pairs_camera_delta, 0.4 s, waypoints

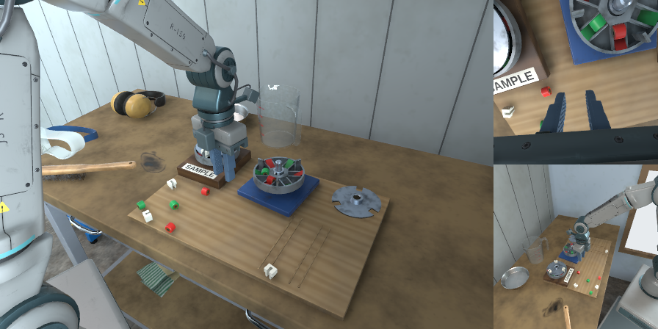R -48 15 708, 6 82 57, 71 37 -60, 26. Camera 1371, -6 -82 -57

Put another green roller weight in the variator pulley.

position x=-113 y=+48 z=+20 rotation rx=+0.1 ry=+6.2 rz=+4.6
